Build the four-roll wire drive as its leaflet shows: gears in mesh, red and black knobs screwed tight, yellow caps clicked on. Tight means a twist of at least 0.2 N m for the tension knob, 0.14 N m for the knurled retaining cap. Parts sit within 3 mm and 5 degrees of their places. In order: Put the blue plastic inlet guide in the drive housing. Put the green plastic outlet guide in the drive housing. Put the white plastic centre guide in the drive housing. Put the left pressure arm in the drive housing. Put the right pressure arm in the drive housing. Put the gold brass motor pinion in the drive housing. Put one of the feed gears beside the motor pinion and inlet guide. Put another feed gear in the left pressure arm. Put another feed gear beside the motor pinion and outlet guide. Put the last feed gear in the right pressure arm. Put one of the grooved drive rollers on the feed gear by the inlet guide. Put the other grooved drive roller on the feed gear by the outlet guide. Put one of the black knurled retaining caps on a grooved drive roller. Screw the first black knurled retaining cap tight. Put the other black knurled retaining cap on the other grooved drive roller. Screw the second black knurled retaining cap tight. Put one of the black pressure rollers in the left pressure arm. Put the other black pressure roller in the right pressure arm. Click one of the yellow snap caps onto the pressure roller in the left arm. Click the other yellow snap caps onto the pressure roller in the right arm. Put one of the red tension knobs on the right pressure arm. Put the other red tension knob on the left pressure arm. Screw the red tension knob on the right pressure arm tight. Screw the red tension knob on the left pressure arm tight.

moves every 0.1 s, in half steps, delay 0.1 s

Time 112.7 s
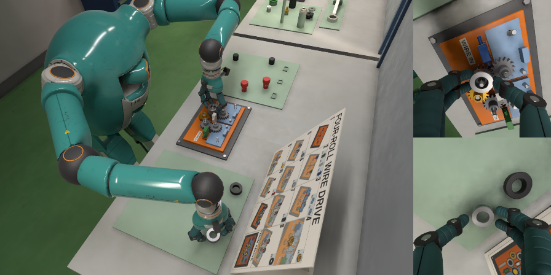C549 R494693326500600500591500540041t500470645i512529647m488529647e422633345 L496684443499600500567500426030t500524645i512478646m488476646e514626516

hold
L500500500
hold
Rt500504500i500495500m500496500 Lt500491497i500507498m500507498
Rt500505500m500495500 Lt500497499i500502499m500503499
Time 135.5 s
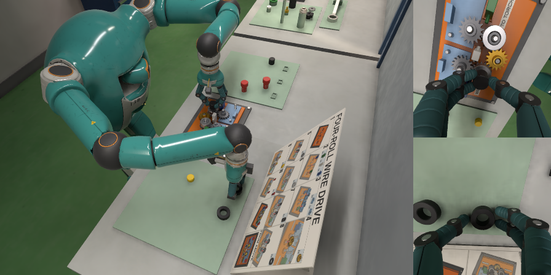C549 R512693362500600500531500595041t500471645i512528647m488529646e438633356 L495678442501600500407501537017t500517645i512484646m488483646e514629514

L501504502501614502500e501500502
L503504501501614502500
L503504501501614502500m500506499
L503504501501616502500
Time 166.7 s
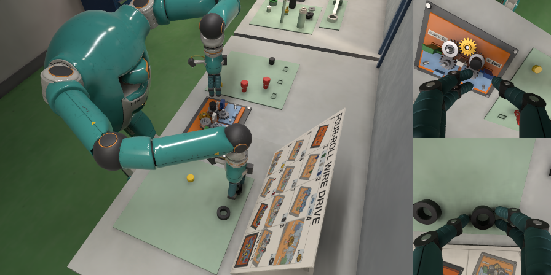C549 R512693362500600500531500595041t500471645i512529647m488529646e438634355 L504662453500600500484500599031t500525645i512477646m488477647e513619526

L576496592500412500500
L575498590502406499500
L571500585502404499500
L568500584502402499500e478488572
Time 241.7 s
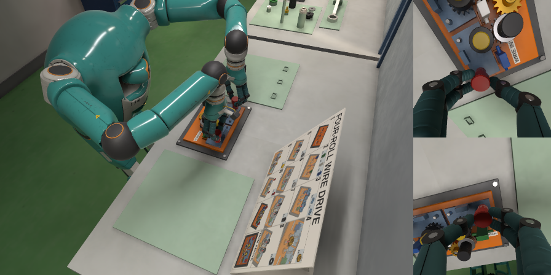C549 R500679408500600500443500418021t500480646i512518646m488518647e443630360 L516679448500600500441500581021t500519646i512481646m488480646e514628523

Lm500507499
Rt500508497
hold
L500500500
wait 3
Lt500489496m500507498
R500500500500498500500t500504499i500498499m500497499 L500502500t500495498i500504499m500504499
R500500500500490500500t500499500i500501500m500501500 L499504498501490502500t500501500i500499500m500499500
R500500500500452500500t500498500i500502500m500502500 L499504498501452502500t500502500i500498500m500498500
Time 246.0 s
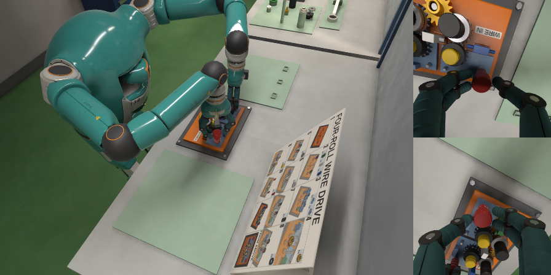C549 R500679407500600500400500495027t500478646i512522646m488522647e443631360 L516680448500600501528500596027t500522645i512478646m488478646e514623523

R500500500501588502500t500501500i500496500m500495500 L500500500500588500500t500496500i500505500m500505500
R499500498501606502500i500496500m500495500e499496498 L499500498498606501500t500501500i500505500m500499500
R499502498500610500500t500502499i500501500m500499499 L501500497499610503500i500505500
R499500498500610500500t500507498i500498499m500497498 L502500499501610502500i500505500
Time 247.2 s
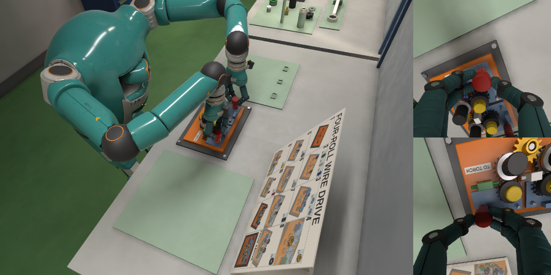C549 R499679407500600500569500572022t500480645i512519646m488519646e443632360 L516680447500600500545500411021t500521645i512482647m488483646e514626522

R501500502501610502500 L497500499499610503500
R501500502502612499500 L497500499499612503500
R501500502502612499500 L497500499498612501500
R500500500500610500500e500496500 L497500499500610500500
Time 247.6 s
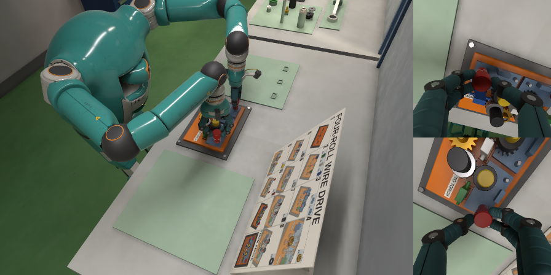C549 R499679408500600500600500497022t500480645i512519646m488519646e443632360 L516680447500600500465500406021t500520645i512482647m488482646e514627522

R501500502500610500500 L498500501501610502500
R503500501500610500500 L498500501499610503500
R502500499500610500500 L496500502499610503500
R502500499500612500500e500496500 L496500502498612501500
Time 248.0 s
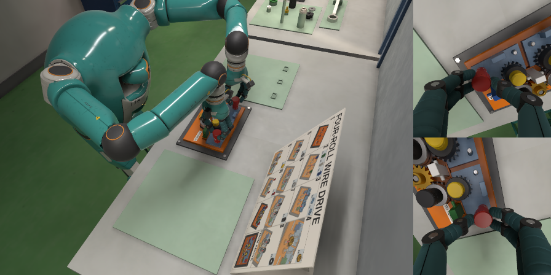C549 R499680408500600500558500418022t500480645i512519646m488519646e443631360 L516680447500600500404500472021t500520645i512482647m488482646e514628522

R502500499502610499500 L498502501501610502500
R502500499502610499500 L498502501501610502500e500496500
R502500499500610500500 L498500501501610502500
R502500499500610500500 L498500501499612503500
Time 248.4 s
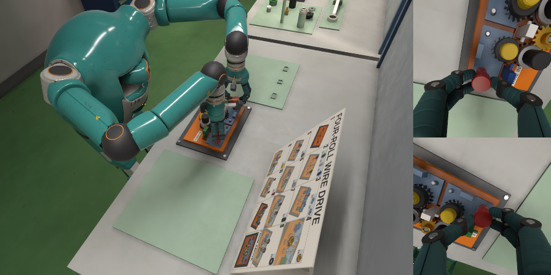C549 R500680408500600500489500401022t500480645i512519646m488519646e443631360 L516680448500600501410500543021t500520645i512482647m488482646e514628522

R502500499500604500500e500494500 L498502501499604503500
R501500497500564500500 L498500501501564502500
R499500498500522500500t500509497i500495499m500493498
Rt500508497 L497500499500504500500
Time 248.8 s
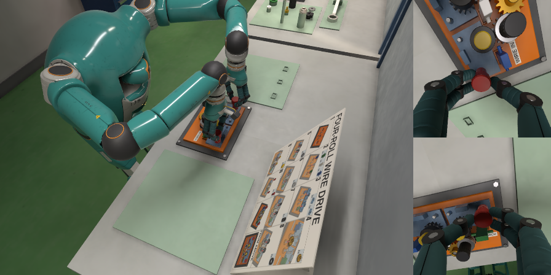C549 R500680408500600500443500418022t500480645i512519646m488519646e443630360 L516680448500600500441500581021t500520645i512482647m488482646e514629522

Rt500509497
R500500500500500500500t500508498i500496499m500494499 L500500500
Rm500494498
hold
Rt500508497
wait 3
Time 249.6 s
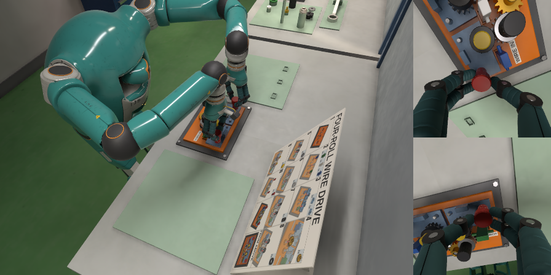C549 R500680408500600500443500418022t500480646i512519646m488519646e443630360 L516680448500600500441500581021t500520645i512482647m488482646e514629522

hold
Lt500492497i500510496
Rt500504499i500498499m500497499 L498500501500498500500t500496499i500505498m500503499
R499500498500490500500t500499500i500501500m500501500 L497500499500490500500t500501500i500499500m500499500
R499500498500452500500t500498500i500502500m500502500 L497500499500452500500t500502500i500498500m500498500
R500500500500412500500t500497500i500503500m500503500 L497500499502412499500t500503500i500497500m500497500
R498500501500392500500t500497500i500504500m500504500 L498502501502392499500t500504500i500496500m500497500
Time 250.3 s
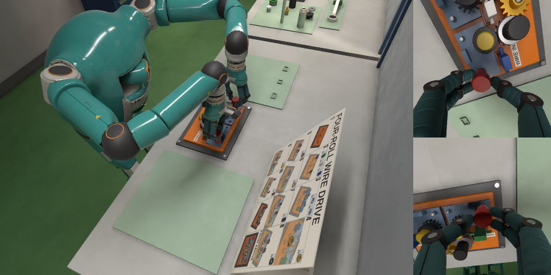C549 R500680408500600500475500403027t500477646i512521646m488521647e443631360 L516680447500600500417500556026t500522646i512480647m488479646e514629522

R498500501500390500500 L500500500500390500500t500503500i500496500m500498500
R498500501500390500500t500498500e500496500 L500500500499390498500
R500500500499390498500 L502500499501390497500i500498500
R499498498499390498500 L502500499502388499500m500499500
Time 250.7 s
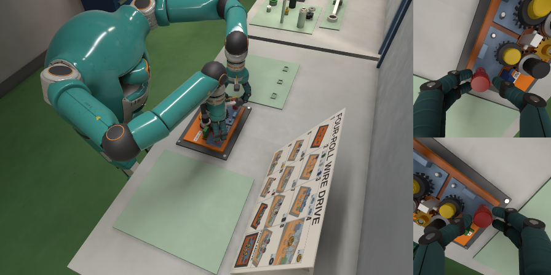C549 R499680408500600500545500411032t500475646i512524646m488524647e443631360 L516680448500600500401500487032t500525646i512476647m488477646e514628522

R499500498500388500500 L501500497500388500500
R500500500500390500500 L501500497499390498500
R500500500500390500500e500496500 L500500500501390497500
R500500500500390500500 L500500500501390497500e500490500
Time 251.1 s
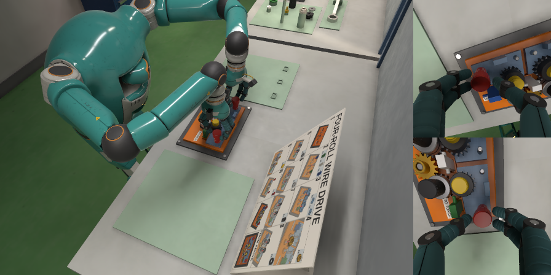C549 R499680408500600500596500473032t500475646i512524646m488524647e443631360 L516680447500600500444500417033t500525646i512475647m488476646e514628522

R499500498499390498500 L500500500499390498500
R499500498499390498500 L502500499500390500500
R502500499497388499500 L502500499500390500500
R502500499498390501500e501496502 L500500500502390499500
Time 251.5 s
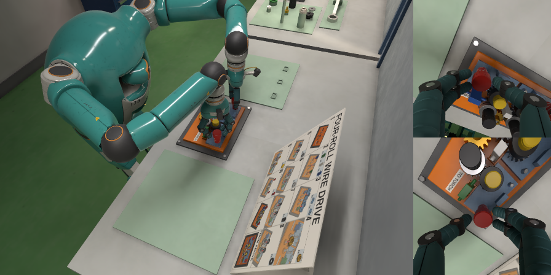C549 R499679407500600500585500553032t500475646i512524646m488524647e443632360 L516680447500600500522500403033t500525646i512475647m488476646e514627522

R500500500500390500500 L501500502501390497500
R502500499500390500500 L501500502499390498500
R502502499500390500500 L500500500500390500500
R502500499500388500500 L500500500500388500500
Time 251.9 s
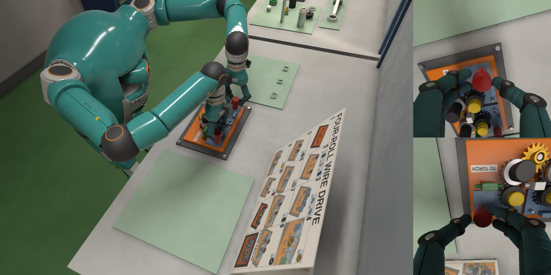C549 R500680407500600500508500600032t500475646i512524646m488524647e443632360 L516680447500600500592500460033t500525646i512475647m488476646e514627522

R500500500499388498500e500494500 L500500500502390499500
R500500500499390498500 L501500502501390497500
R501498502499390498500 L501498502499390498500
R501500502498390501500 L499500503500390500500e499490503
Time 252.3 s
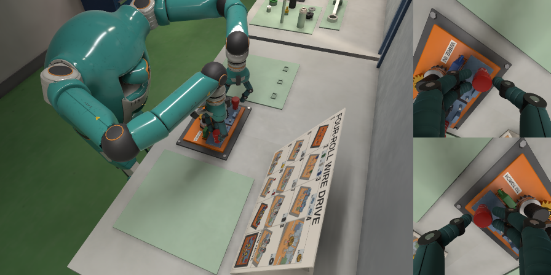C549 R500679407500600500439500579032t500475646i512524646m488524647e443631360 L516680447500600500595499531033t500525646i512475647m488476646e514626522

R501500502498390501500 L498500501500390500500
R500500500500390500500 L500500500501388497500
R500502500500398500500 L500502500502398499500
R500500500499436498500 L500500500500436500500
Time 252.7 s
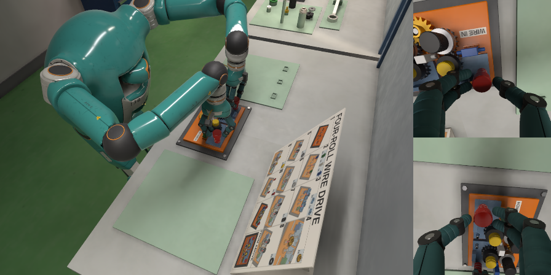C549 R500680407500600500400500510032t500475646i512524646m488524647e443632360 L516680448500600501542499591033t500525646i512475647m488476646e514624522

R500500500500476500500
R500500500500496500500 L500500500500496500500
hold
hold
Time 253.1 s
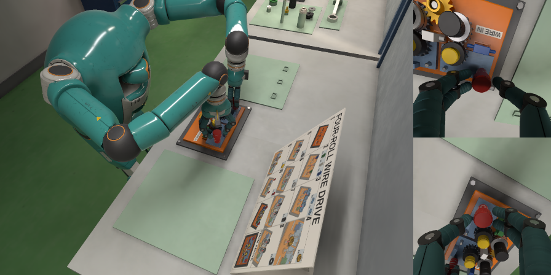C549 R500680408500600500400500490032t500475646i512524646m488524647e443632360 L516680448500600501523499597033t500525646i512475647m488476646e514624522

R500500500500502500500t500505500i500496500m500496500 L500500500500502500500t500496500i500505500m500504500
R500500500500512500500t500506500m500495500 L500500500500512500500t500495500i500506500m500505500
R500500500500548500500t500506500i500495500m500495500e499494498 L500500500500550500500t500495500
R499500498500588500500t500506500i500495500m500495500 L500500500498588501500t500495500i500506500m500505500
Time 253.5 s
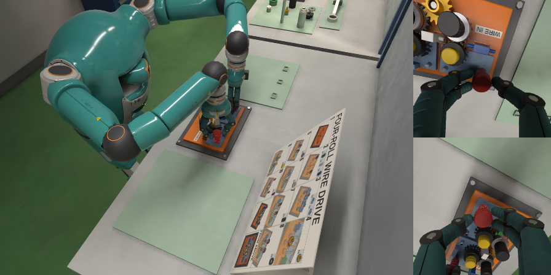C549 R500680408500600500400500499025t500479646i512521646m488521647e443632360 L516680448500600501531499595025t500522646i512480647m488480646e514624522

R499500498500608500500t500502499i500499500m500499500 L500500500499606503500t500500499i500506500m500505500
R499500498501610502500t500506498i500498499m500496499 L501500497501610502500t500498499i500502499m500501500
R499500498503610501500t500510496i500494498m500493498e499496498 L501500497500612500500t500493498i500504498m500503499
R498500501500610500500t500512495i500492497m500491497 L500500500498610501500t500488496i500506497m500505497e500498500
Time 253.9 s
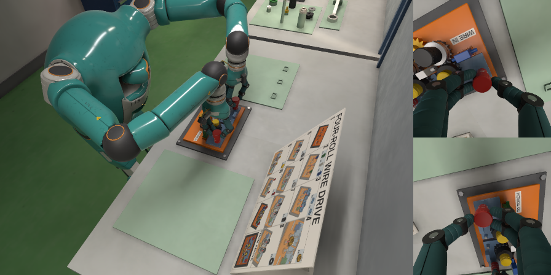C549 R500680407500600500429500570023t500480646i512520647m488520647e443631360 L516680448500600501590500544024t500522646i512482647m488481647e514626522

R498500501500610500500 L500500500498610501500t500487496i500508497m500507497
R498500501500610500500t500512496i500492498m500491497 L499500498500610500500t500490497i500507498m500506498
R498500501500612500500 L497500497500612500500t500491497i500506498
R498500501502612499500 L497500497501612502500t500490497i500507498
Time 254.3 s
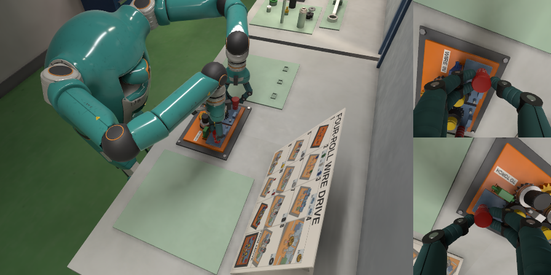C549 R500680407500600499503501600021t500481645i512519646m488519647e443631360 L517680447500600500593500464022t500520645i512482647m488481646e514626522

R498500501502612499500 L497500499501612502500t500489496i500508497m500507498
R499500503501610502500e500496500 L497500499499610503500
R501500502501610502500 L497500499499610503500
R501500502500612500500 L496500500499612503500i500509497
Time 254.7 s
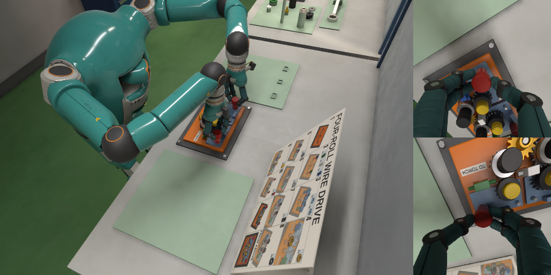C549 R499680407500600500576500565021t500480646i512519646m488519647e443631360 L517680447500600500537500407021t500520645i512482647m488481646e514627522

R501500502500612500500 L496500500500612500500
R501500502502610499500e500496500 L496500500500610500500
R501500502502610499500 L496500502501610502500
R501500502500612500500 L496498502499612503500
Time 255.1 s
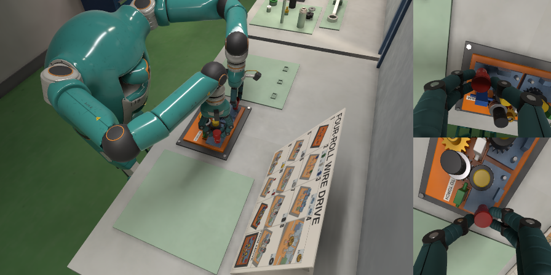C549 R499680408500600500597500477021t500480646i512519646m488519646e443631360 L516680447501600500447501415021t500520645i512482647m488481646e514628522

R503500501500610500500 L496498502499612503500
R503500501500610500500 L496500502501610502500e500496500
R503500501500610500500 L496500502501610502500
R502500499500612500500e500494500 L499500503501612502500
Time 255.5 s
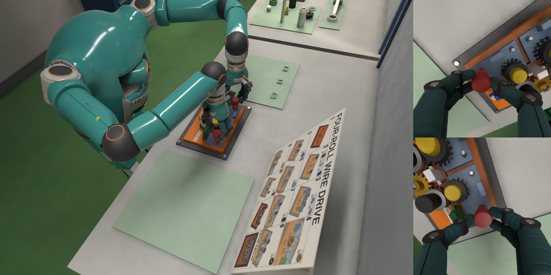C549 R499680408500600500558500418021t500480646i512519646m488519646e443632360 L516680447500600500404500472021t500520645i512481647m488481646e514628522

R502500499500612500500 L499500503499610503500m500509497
R502500499500610500500 L499500503499610503500
R502500499500610500500 L501500502501610502500
R502500499500602500500 L501500502500602500500
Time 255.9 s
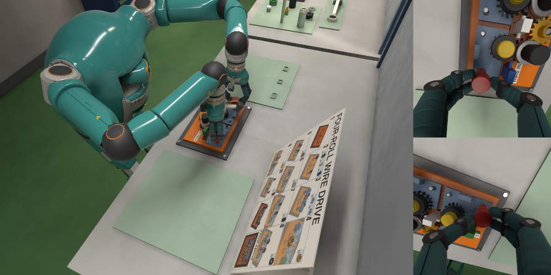C549 R500680408500600500478500402021t500480646i512519646m488519647e443631360 L516681448500600500415500553021t500520645i512481647m488481646e514629522

R502500499500564500500 L500500500500564500500
R500500500500524500500 L500500500501524502500
hold
L500498500500500500500
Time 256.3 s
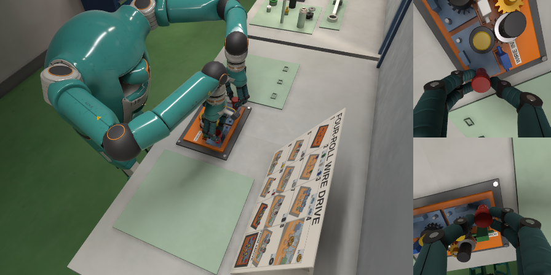C549 R500680408500600500442500418021t500481646i512519646m488519647e443632360 L516681448500600501442499581021t500520645i512482647m488481646e514630522

Rt500509497i500494498m500494498 Lt500492498i500507498m500506498
R499500498500498500500t500503499i500498499m500498499 L500500500500498500500t500497499i500502499m500502499
R499500498500490500500t500499500i500501500m500501500 L500500500500488500500t500501500i500499500m500499500
R500500500500452500500t500498500i500502500m500502500e497494499 L500500500500452500500t500502500i500498500m500498500
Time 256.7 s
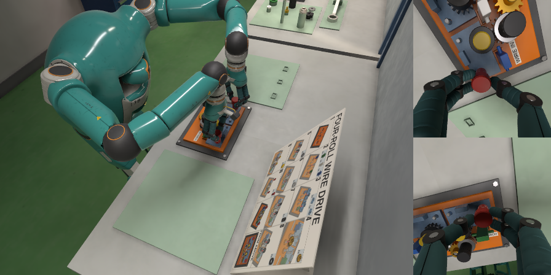C549 R500680408500600500444500417023t500480646i512519646m488519646e443632360 L516680448500600500440500580023t500520646i512481647m488480646e514629522

R500500500500412500500t500497500i500503500m500503500 L500500500500412500500t500503500i500497500m500497500
R500500500500392500500t500496500i500504500m500505500 L500500500502392499500t500503500i500496500m500496500
R498502501500390500500 L499502498502390499500m500497500
R500500500500390500500m500502500 L499500498499390498500i500497500
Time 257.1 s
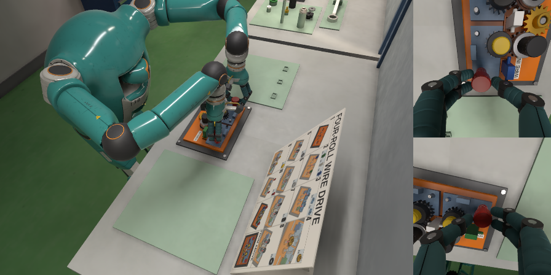C549 R500680408500600500505500400030t500476646i512523646m488523647e443631360 L516681448500600501404499528030t500524646i512477647m488477646e514629522

R499500498500388500500e498496496 L499500498499390498500t500501500
R497500499500390500500 L500500500501390497500i500499500e500490500
R497498499499390498500 L500498500502390499500t500501500
R500498500499390498500 L502496499499390498500
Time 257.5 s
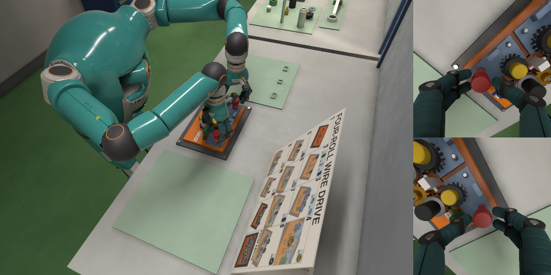C549 R499680408500600500577500436033t500475646i512524647m488525647e443631360 L516680447500600501415500448032t500525646i512475647m488476646e514628522

R500502500500388500500 L502502499500388500500
R502500499500388500500 L502500499502388499500
R501500497500390500500 L502500499501390497500
R499500498500390500500e500496500 L500500500501390497500
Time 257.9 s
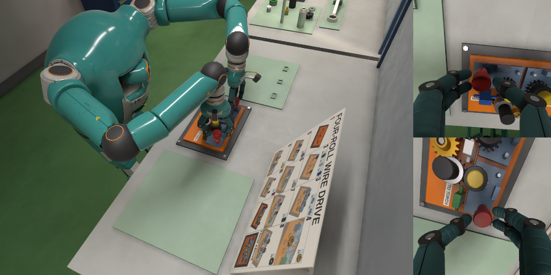C549 R499680407500600500599500515033t500475646i512524647m488525647e443632360 L516680447500600501481501402033t500525646i512475647m488476646e514628522

R500500500500390500500 L500500500499390498500
R502500499499390498500 L501500502499390498500
R502500499499390498500 L501500502500390500500
R500500500497390499500 L502500499500390500500e500492500
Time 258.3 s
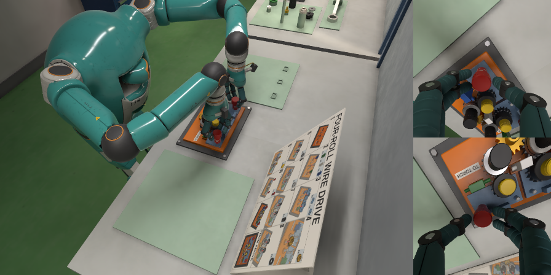C549 R500680407500600500556500583033t500475646i512524647m488525647e443632360 L516680447500600500560500420033t500525646i512475647m488476646e514627522

R500500500498390501500 L502500499502390499500
R500500500500390500500e500494500 L501500502502390499500
R502500499500388500500 L498500501499388498500
R502500499499388498500 L498500501499388498500
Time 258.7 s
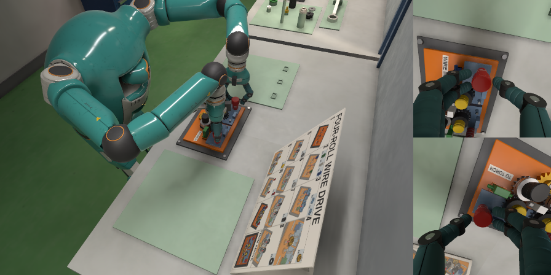C549 R500680407500600500477500597033t500475646i512524647m488525647e443631360 L517680447500600500600500490033t500525646i512475647m488476646e514626522

R501500502500390500500 L501500502500390500500
R501500502500390500500 L501500502500390500500
R501500502499390498500e500496500 L500500500502390499500
R500500500499388498500 L498500501502390499500
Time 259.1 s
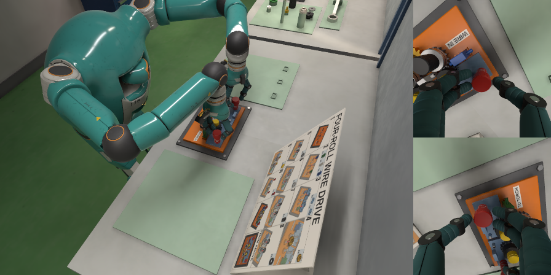C549 R500680407500600500412500548033t500475646i512524647m488525647e443632360 L517681448500600500574500567033t500525646i512475647m488476646e514625522

R500500500500398500500 L498500501499398498500
R501500502500436500500 L500500500499436498500
L500500500500476500500
hold
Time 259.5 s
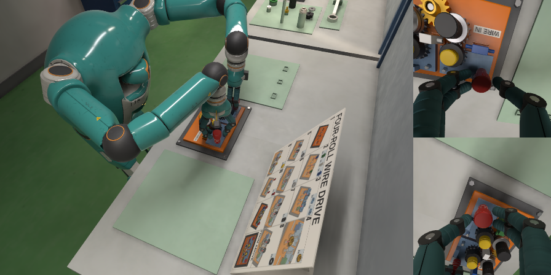C549 R500680408500600500400500491033t500475646i512524647m488525647e443632360 L516680448500600500524500597033t500525646i512475647m488476646e514625523

R500500500500500500500 L500500500
hold
Rt500506499i500496500m500496500 Lt500495500i500504500m500504500
Ri500495500m500495500 L500500500500502500500i500505500m500505500
R499500498500510500500t500506500i500495500m500495500 L500500500500510500500t500495500i500505500
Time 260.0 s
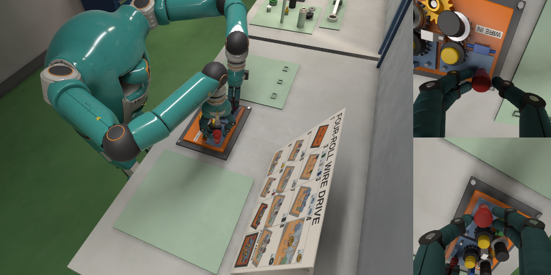C549 R500680408500600500400500491026t500479645i512521647m488522647e443632360 L516680448500600500524500597027t500522646i512478647m488479646e514625523

R499500498500548500500t500505500i500495500m500495500 L500500500500548500500t500495500i500505500m500505500
R499500498500590500500t500499500i500500499m500498500 L502500499501588502500t500499500i500505500m500502500e500498500
R500502500500606500500t500504498i500498499m500497499e500496500 L501500497501606502500t500497499i500502499
R500502500501610502500t500509497i500495498m500494498 L499500498498612501500t500493497i500505498m500504498
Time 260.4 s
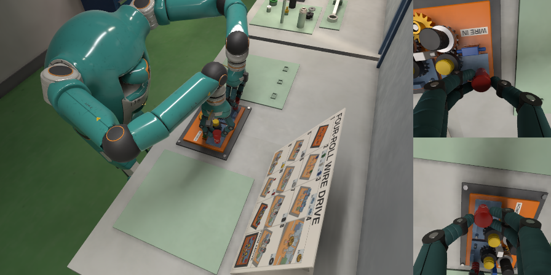C549 R500680407500600500410500545023t500479646i512520646m488520647e443632360 L517680448500600501571499570023t500521646i512481647m488481647e514625522

R500500500501610502500t500512496i500492498m500492497 L500502500498610501500t500488495i500507497m500507497
R498500501500612500500m500492497 L500500500501612502500t500487495i500508497m500507497
R498500501500612500500i500492498m500491497e499496498 L499500498501612502500m500507498
R500500500501610502500t500511496 L499500498498610501500t500489496
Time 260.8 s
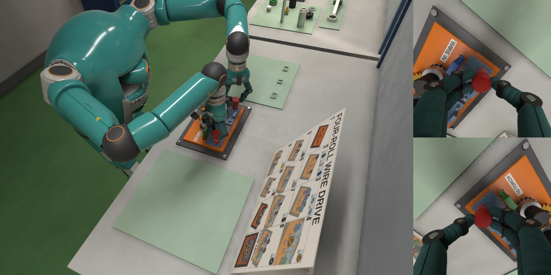C549 R500680407500600500483500598021t500481645i512519646m488519646e443632360 L517681447500600500599500484021t500520645i512482646m488481646e514626522

R500500500500610500500 L497500499498610501500
R498500501500610500500 L497500499500612500500
R498500501502610499500 L497500499501612502500
R500500500502612499500e497496499 L497500499501612502500
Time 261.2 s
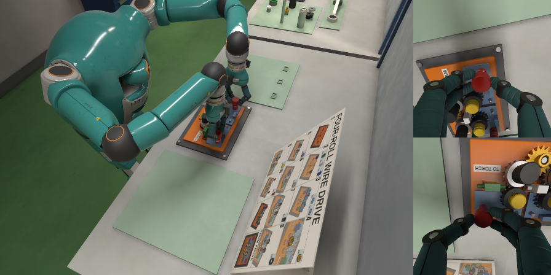C549 R499680407500600500552500586021t500481645i512519646m488519646e443632360 L517681447500600500563500422021t500520645i512482646m488481646e514628522

R501500502500612500500 L497500499501610502500
R501500502500612500500 L498500501498610501500
R501500502502612499500 L498500501498612501500
R501500502502610499500e499498498 L498500501501610502500
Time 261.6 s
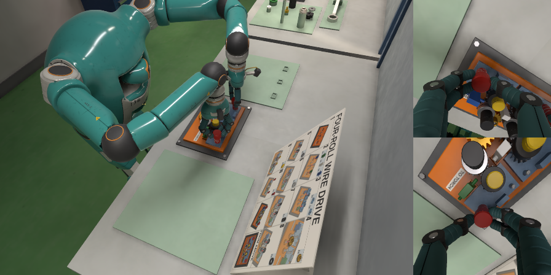C549 R499680407500600500598500518021t500481645i512518646m488519646e443632360 L516681447500600500485500401021t500520645i512481646m488481646e514628522

R500500500500610500500 L498500501501610502500
R502500499501610502500 L498500501501610502500e501496502
R503500501500610500500 L499500503498610501500
R502500499500610500500 L499500503498610501500
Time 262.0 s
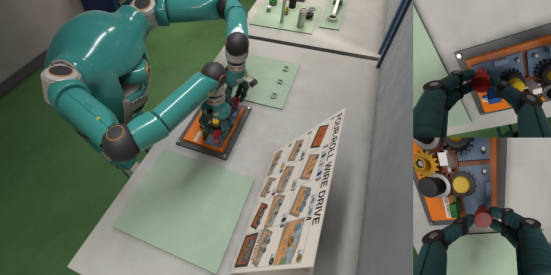C549 R499680408500600500580500440021t500481645i512518646m488519646e443632360 L516681447500600500417500444021t500519645i512481646m488481646e514628522

R502500499500610500500e497494499 L499500503501610502500
R502500499500612500500 L499500503501610502500
R502500499500612500500 L501500502501610502500
R502500499500612500500 L501500502498612501500
